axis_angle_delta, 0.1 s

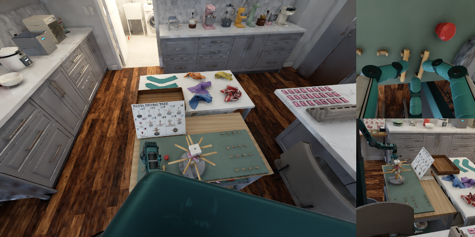R 277 -357 93, -30 -1 -95, -95 -3 30, 28, tips 0 -22 153, 19 11 153, -19 11 153. Base. Head -75 50. Camera 49 -75 975, 16 -62 -77, -97 -25 0

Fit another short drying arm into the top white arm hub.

position: -0.8 1.6 -0.5; rotation: 0.29 -0.58 0.76 14.1; gripper: 2.8; thumb: 0.0 -0.1 0.0; index: 0.0 0.0 0.0; middle: 0.0 0.0 0.0
base: 0.0 0.0 0.0
